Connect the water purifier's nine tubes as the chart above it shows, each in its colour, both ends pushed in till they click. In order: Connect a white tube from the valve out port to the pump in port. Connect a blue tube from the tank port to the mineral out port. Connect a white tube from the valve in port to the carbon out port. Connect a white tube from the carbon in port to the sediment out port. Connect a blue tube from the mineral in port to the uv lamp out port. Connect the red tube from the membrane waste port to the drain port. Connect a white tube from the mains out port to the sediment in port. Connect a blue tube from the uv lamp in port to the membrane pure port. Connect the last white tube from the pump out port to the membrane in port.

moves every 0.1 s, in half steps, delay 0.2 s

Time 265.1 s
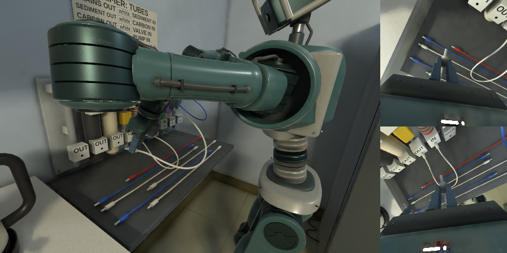C517 R483538427466591524571508570012e537485482 L457565384460591513532501595012e477501301

R422494512499480502500 L445526550503518500500
R422500531500486503500 L433528548500514500500
R425504542500490503500 L429528544500510500500
R430506543499492502500 L428526542502508501500
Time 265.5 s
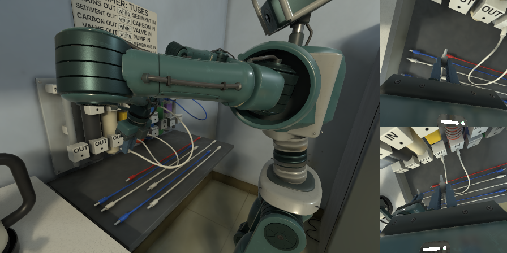C517 R466536426461591517557509582012e534487476 L447571394463591519547500588012e473501309

R434506541499494502500 L434522538502506501500
R448506534502496501500 L446516533
R458506528502498501500 L457510526
R473504516 L473506516
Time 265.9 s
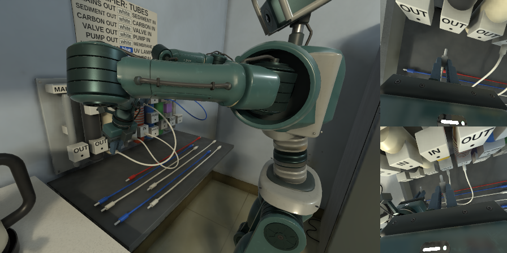C517 R451537435460590514552510585012e532491475 L432576404464591521552500586012e468503320

R485502511 L485502508
R493502505 L493500505
hold
hold
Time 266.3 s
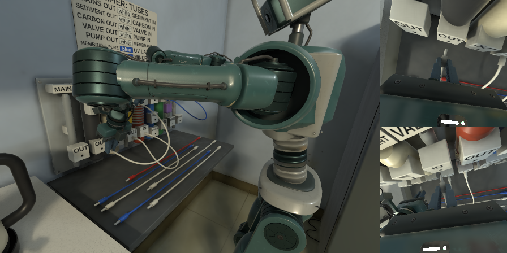C517 R445538438459590515552510585012e531492472 L427577407464591522552500586012e467505325

L501500498500502500500
hold
hold
hold
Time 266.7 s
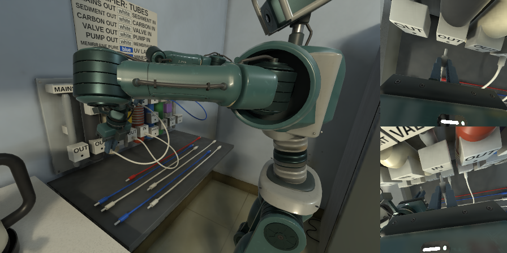C517 R445538438459590515552510585012e531492472 L427577407464591522552500585012e467505325

hold
R499502502 L496502502
R497504503 L493504505
R497504503 L492506506
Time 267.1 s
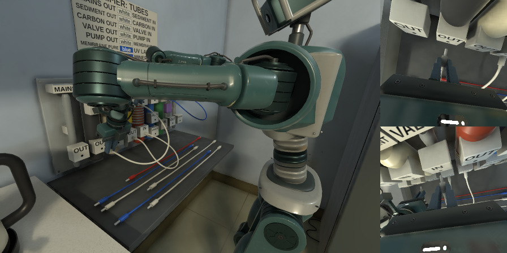C517 R445538438459590515552510585012e531492472 L427577407464591522552500585012e467505325

R497504503 L492504506
R496504502 L492504506
R496504502 L493504505
R493504505 L492502504
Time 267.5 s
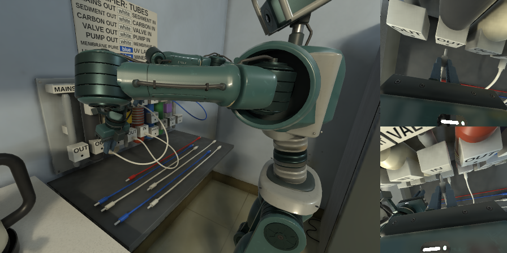C517 R445539439459590515552510585012e531493472 L425579408464591522552500585012e466505327

R492502506 L490500505
R492500506 L492500506
R492498506 L492502506
R490500505 L490500505
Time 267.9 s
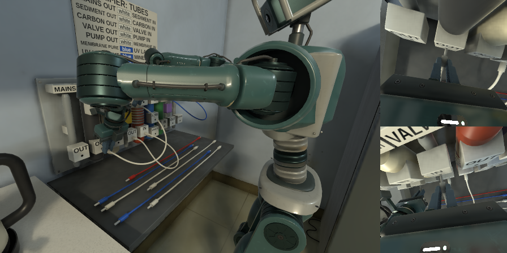C517 R443539440459590515552510585012e530494471 L423579409464591522552500585012e466506329

R490500505 L490500505
hold
hold
R489500507 L490502505
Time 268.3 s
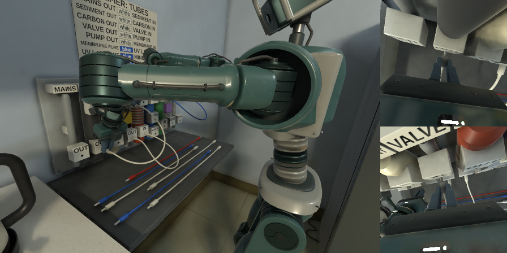C517 R442539441459590514552510585012e530494470 L422579410465591522552500585012e466506330

R484500510502500504500 L485502508502500504500
R483500511 L481502510
R483500511502500504500 L483502511502500504500
R477500515 L478502513
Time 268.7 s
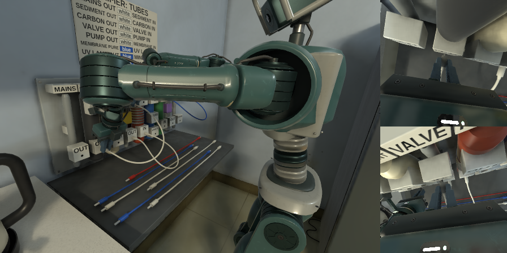C517 R441539442459590515552510585012e529494469 L420579411463590522552500585012e466506331

R474502515503500505500 L474502515503500505500e497498510
R477502515 Le499498507
hold
hold
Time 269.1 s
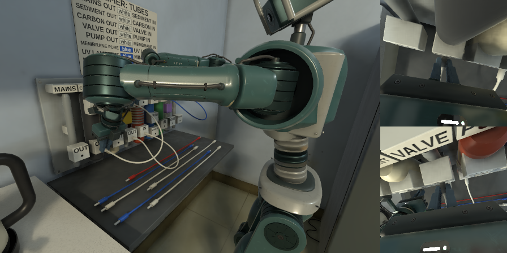C517 R439539442459590515552509585012e529495468 L419579412463590522552501585012e465506333

R493500505500500503500 L493500505502500501500
R503500500497500500500 L501500498501500498500
R504500498 L504500498
hold
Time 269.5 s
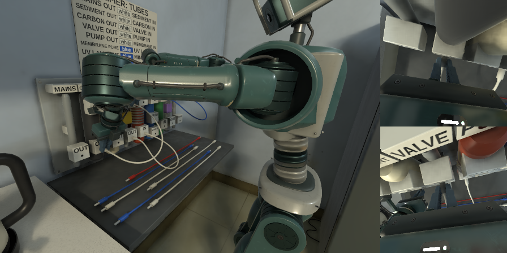C517 R439539442458590515551510585012e529495468 L419579412463590522552501585012e465506333

L503500500498500499500
hold
hold
R503500500501500498512 L504500498500500500512
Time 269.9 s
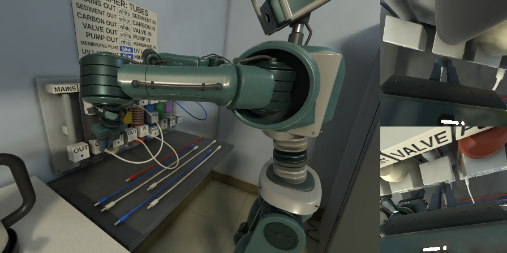C517 R439539442458590514551510585012e529494469 L419579412464590522552500585012e465506332

hold
L504500498
hold
hold
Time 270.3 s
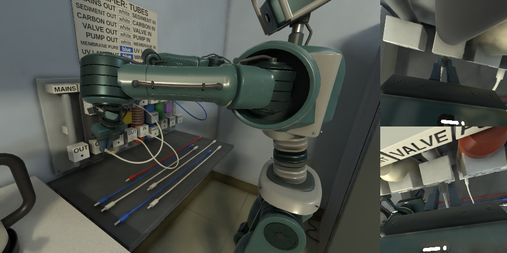C517 R440539442459590515551510585024e529494469 L419579412463590522552500585012e465506332

hold
R501500498
R504494498 L503496497
R508488496 L508488494
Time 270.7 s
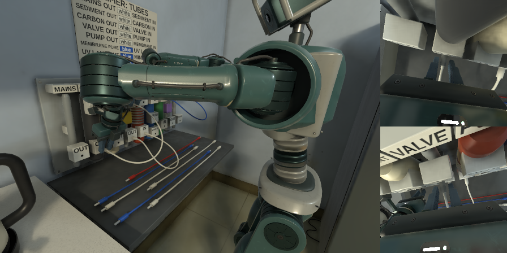C517 R440539442459590515551510585024e529494469 L420579412464590522552500585024e465506332

R520482488498502499500 L520480488500498500500
R534478482498504499500 L533476483500496500500
R549476473500508500500 L549478470500494500500
R561480465500510500500 L563482462500490500500
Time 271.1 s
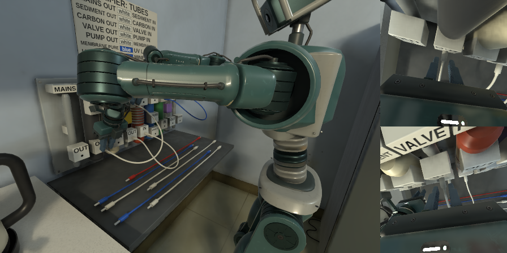C517 R443537440459590515552510585024e530493470 L423576410463590522552500586024e466505329

R573486457500512500500 L574486453498486499500e515486448
R581492453500516497500 L584494447498484499500e517486452
R584498456500518497500 L584498447500482500500e518496450
R582504462500520497500 L576500447498480499500e517504455
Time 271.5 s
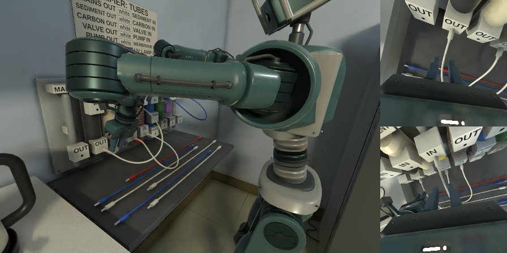C517 R457533432460590518559510580024e533488475 L437572400462590518544500590024e469502319

R579514480500524497500 L564504449498476499500e514502465
R578528500500528497500 L550510450498472499500
R573544522501532496500 L533514452498468499500
R570554538500534494500 L520518454498466499500
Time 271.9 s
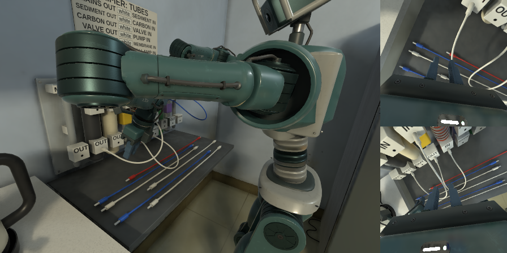C517 R475534426465590524571509569024e535484476 L453573389459590512529500596024e472502310

R568556544498534496500 L513520456500466500500
R568556547500536497500 L512520455500466500500
R568558547501536496500 L513520453498464499500
R568558547501536496500 L515522455498464499500
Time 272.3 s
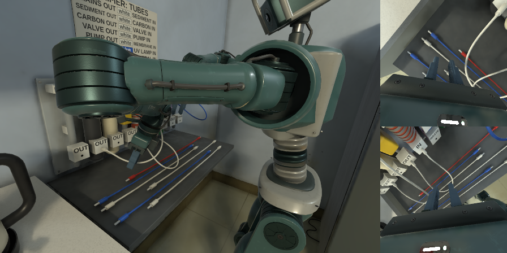C517 R490546435474591532587508549024e538487483 L457576379457590502504500600024e474504306

R566560545501536496500 L512522458500464500500
R564558546501536496500 L511522459500466500500
R556560545500534497500 L505524463498466499500
R548564543500534497500 L501526467498464499500
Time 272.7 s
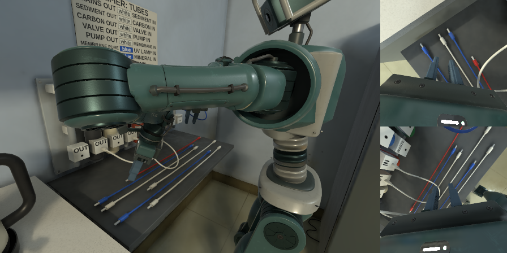C517 R505559445486591538597505524024e542493491 L460581369459591491477499597024e476507303

R539568544501536496500 L498530475499464502500
R534570544501536496500 L495532478499466502500
R530570541500534497500 L491532479500466500500
R530570541501534498500 L491530479500464500500
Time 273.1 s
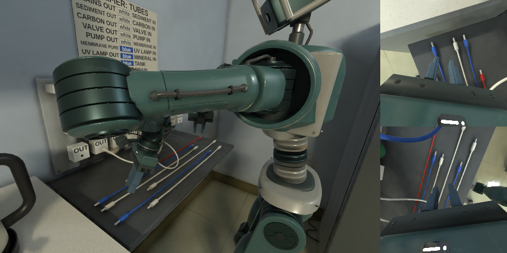C517 R515573455499591540600503497024e547502497 L460587362463590479452500588024e476509303

R529570543501534498500 L493532481500464500500
R528570542500534497500 L491532482500466500500e493508515
R521562541500532497500 L488528487500468500500
R509554542500530497500 L478524495500472500500
